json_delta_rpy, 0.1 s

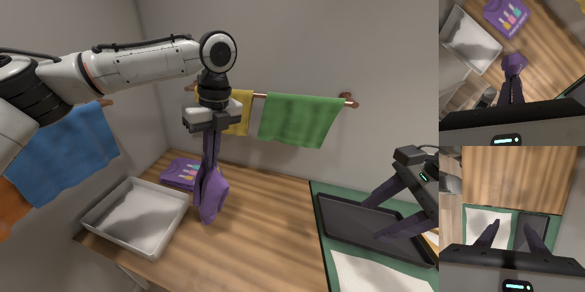R 407 -317 1013, 10 7 -99, 98 -17 9, 69. L 461 94 1085, 0 7 -100, 65 -75 -5, 4. Base. Head 10 35. Camera 157 15 1357, 81 14 -57, 18 -98 0

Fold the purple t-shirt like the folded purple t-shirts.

{"left": {"position": {"x": 2.7, "y": 3.4, "z": 1.0}, "rotation": {"roll": 0.2, "pitch": -0.6, "yaw": 2.7}, "grip": 0.00}}
